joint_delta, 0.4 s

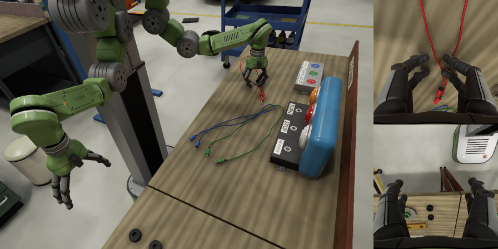R joints 71 -53 92 76 116 153 -45, 175 -473 986, 0 0 -100, 0 100 0, 126, tips 18 -74 147, 18 74 147, -18 74 147, -18 -74 147. L joints 20 -20 56 70 131 133 -39, 431 324 875, 0 0 -100, 86 51 0, 26, tips 18 21 146, 18 -21 147, -18 -21 147, -18 20 147. Torso joints 767. Base. Camera 651 -608 1513, -42 59 -69, 87 48 -11

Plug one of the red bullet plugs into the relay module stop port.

R500500501499500500500500 L478532496468503495467501t500500500i500500500m500500500r500500500 B500500500
